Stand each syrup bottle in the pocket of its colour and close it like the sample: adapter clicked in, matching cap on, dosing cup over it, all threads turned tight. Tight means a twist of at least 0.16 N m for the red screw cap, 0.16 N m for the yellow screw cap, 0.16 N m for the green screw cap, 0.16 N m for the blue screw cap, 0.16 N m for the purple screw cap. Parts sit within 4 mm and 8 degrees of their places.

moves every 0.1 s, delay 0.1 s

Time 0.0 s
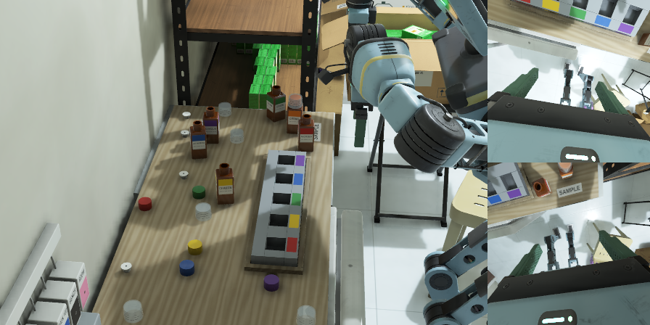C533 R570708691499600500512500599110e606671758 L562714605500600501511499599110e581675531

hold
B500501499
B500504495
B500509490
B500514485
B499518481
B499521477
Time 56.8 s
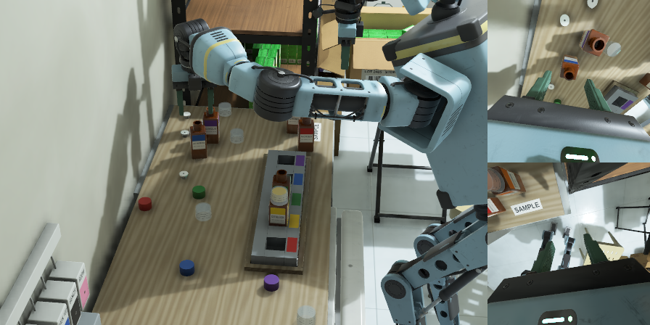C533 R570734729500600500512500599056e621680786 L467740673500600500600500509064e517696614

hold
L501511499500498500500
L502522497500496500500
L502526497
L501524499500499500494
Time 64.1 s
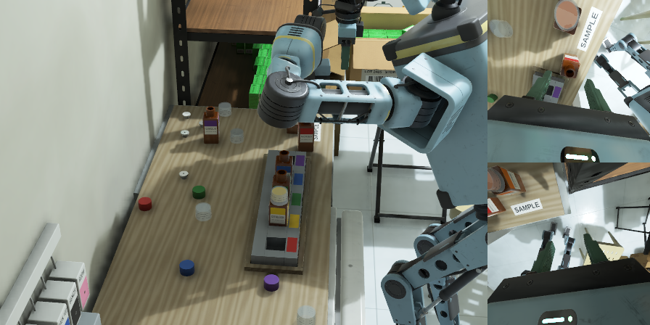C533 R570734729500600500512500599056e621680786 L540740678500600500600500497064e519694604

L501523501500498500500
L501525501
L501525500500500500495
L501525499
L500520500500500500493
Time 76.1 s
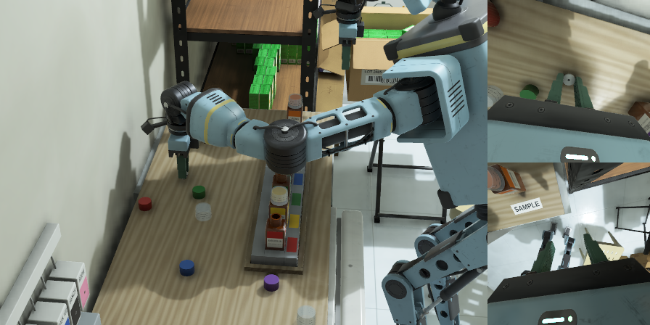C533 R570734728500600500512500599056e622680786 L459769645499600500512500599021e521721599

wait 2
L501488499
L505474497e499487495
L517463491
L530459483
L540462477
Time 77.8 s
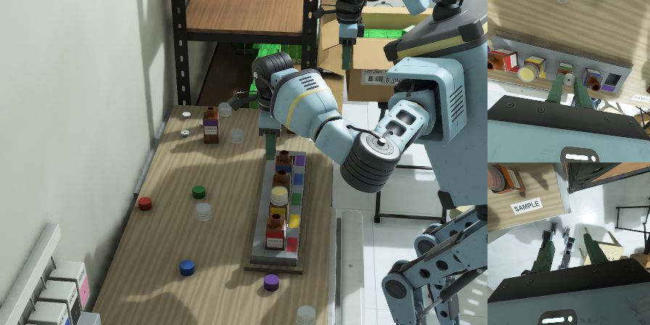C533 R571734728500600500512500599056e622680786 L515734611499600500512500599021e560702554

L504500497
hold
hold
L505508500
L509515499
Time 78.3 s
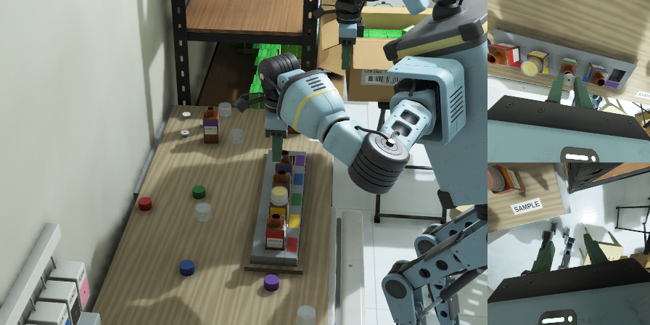C533 R570734728500600500512500599056e622680786 L517735610500600500512500599021e564701552

L507515499
L503512500
L501509500
L500506500
L500506500
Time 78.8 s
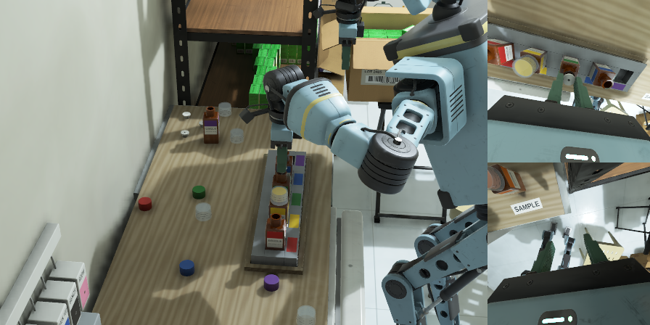C533 R570734728500600500512500599056e622680786 L520741609500600500512500599021e568700550

L500508500
L500510500
L501512500
L501514500
L500514500
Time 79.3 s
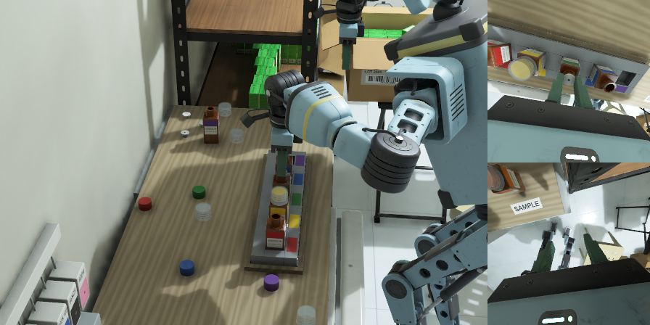C533 R571734728500600500512500599056e622680786 L520744609498600500512500599022e569700550

L500513499
L500512499500500498500
L500507499
L500502499
L500501500
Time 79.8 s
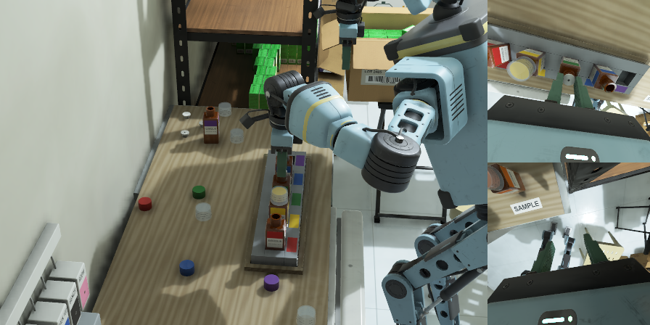C533 R571734728500600500512500599056e622680786 L520744609499600500512500599022e569700550

hold
hold
hold
L500501499500500500516
hold
hold
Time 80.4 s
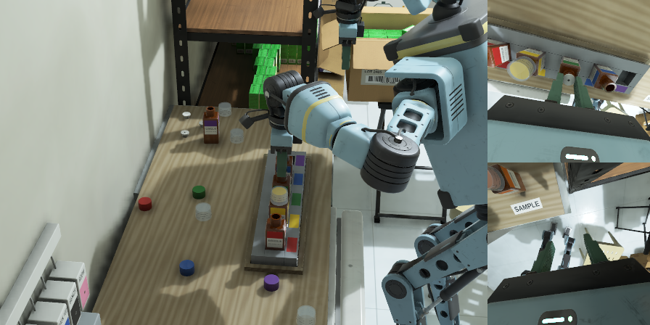C533 R570734728500600500512500599056e622680786 L520744609500600500512500599031e569700550

hold
L500500501
L497495501e494505502
L491491503
L476495507
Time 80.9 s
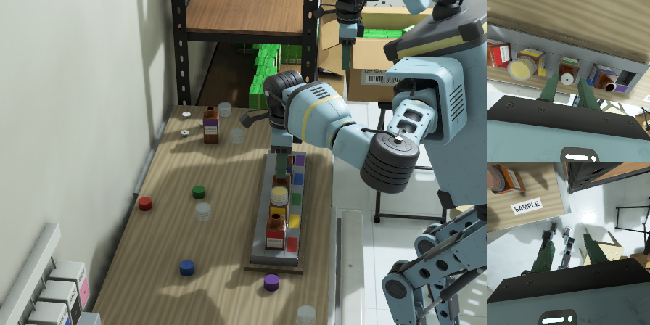C533 R570734728500600500512500599056e622680786 L519743610500600500512500599038e567701551

L460502511500500500508
L450509514
L447514515499500500513
L446517515
L447518515
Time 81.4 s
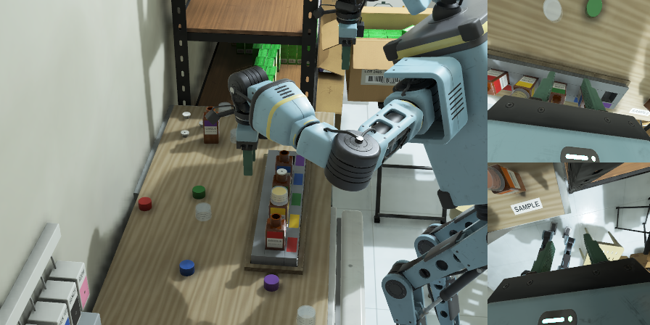C533 R570734728500600500512500599056e622680786 L498745616501600500512500599052e550705560

L448521515
L452522514
L463520510
L476516506500500502503
L488509503e494500507
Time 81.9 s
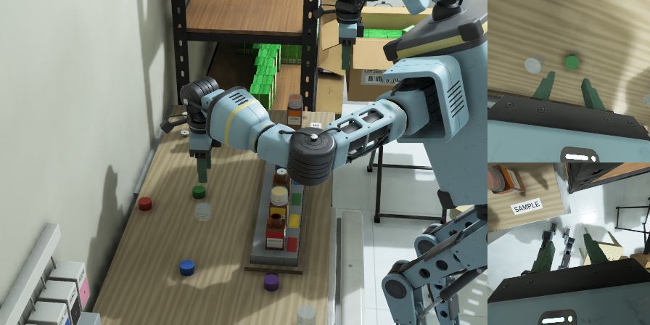C533 R570734728500600500512500599056e622680786 L473756624501600500512500599052e532713577

hold
hold
L500500500500500500500
hold
hold
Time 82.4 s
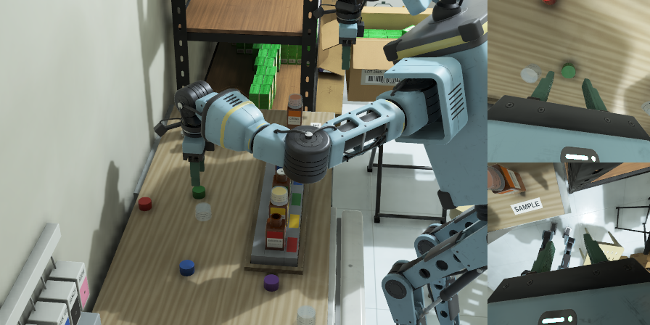C533 R570734728500600500512500599056e622680786 L470759625500600500512500599055e531713579

hold
L500511499
L500521499500500500494
L501525499
L500524500500500500489
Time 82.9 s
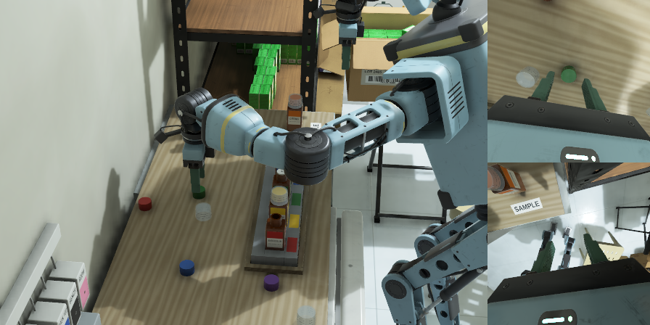C533 R570734728500600500512500599056e622680786 L469765625500600500512500599049e531714579

L500516500
L500508500
hold
hold
L500500500500500500482
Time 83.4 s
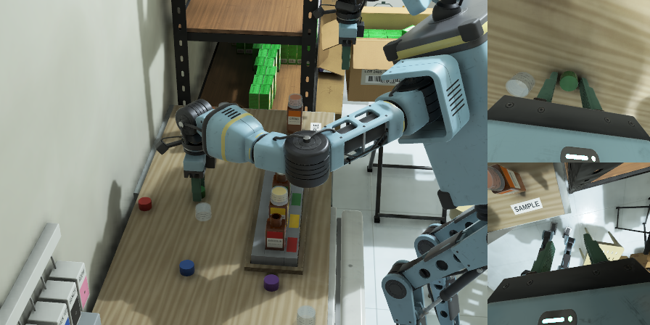C533 R570734728500600500512500599056e622680786 L469771625500600500512500599043e532716579

hold
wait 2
L500500501500500500493
L500500501500500500504
hold
hold
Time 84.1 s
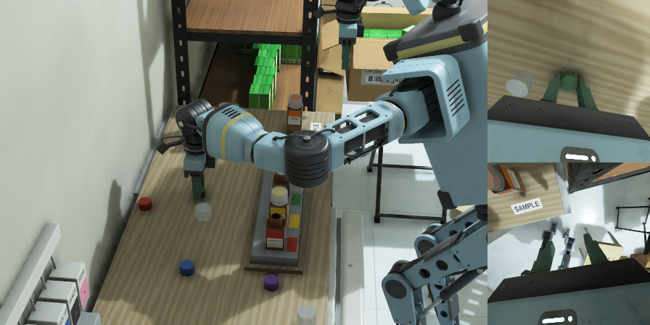C533 R570734728500600500512500599056e622680786 L469771625500600500512500599031e531716579

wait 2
L501487499500493500500
L505473498500483500500
L517460495500469500500
L530455491500457500500
L540457486500453501500
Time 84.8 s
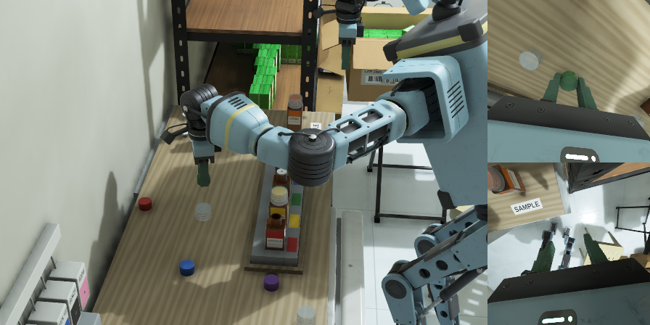C533 R570734728500600500512500599056e622680786 L475757624500600500477500597031e533713576

L547464484500452500500
L551470484500452499500
L553475483501453499500
L555479482501452500500e541487473
L556481482500452500500
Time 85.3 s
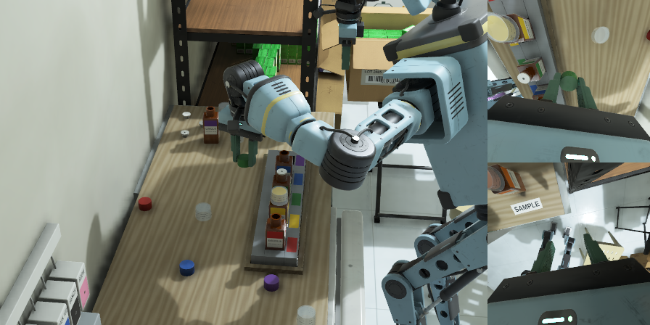C533 R570734728500600500512500599056e622680786 L501740614499600500409499541031e550705560

L548487485500460499500
L536493489501470499500e535487486
L520497494500483499500e521488493
L507499498500494499500
hold
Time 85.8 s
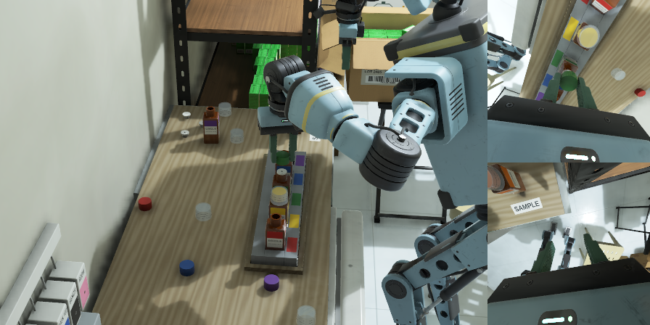C533 R571734728500600500512500599056e622680786 L520735607500600500401500486031e569698550

L500501500
hold
L500506502
L499514505
L499516505
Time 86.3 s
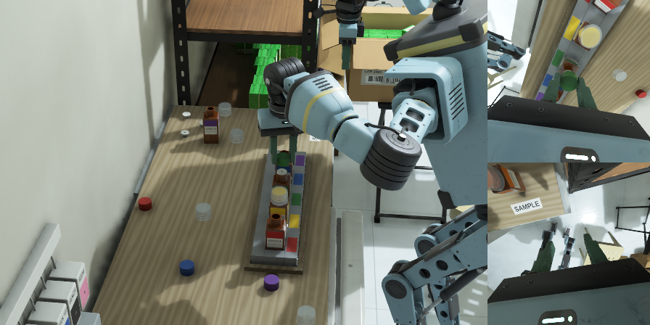C533 R570734728500600500512500599056e622680786 L520737608500600500401500486031e569698550

L500513503
L500509501
L500506500
L500504500
L500503500
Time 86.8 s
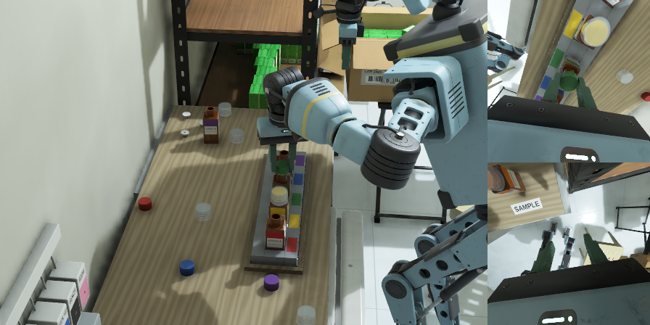C533 R570734728500600500512500599056e622680786 L520742609500600500401500486031e569698550

L500504500
L500504500
L500504500
L500504500
hold
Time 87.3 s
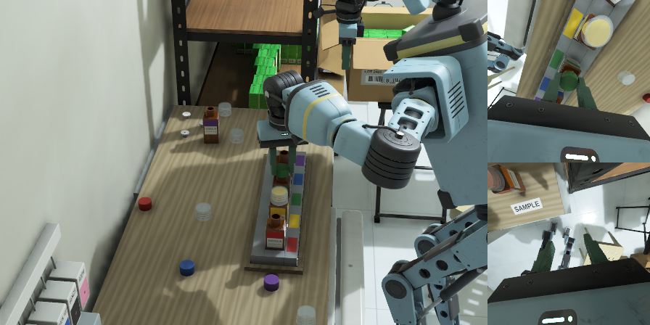C533 R570734728500600500512500599056e622680786 L520745609500600500401500486031e569698550

hold
L500501500500523500500e499504500
L500501500500547500500
L500501500500555500500
L500501500500556500500e499504500
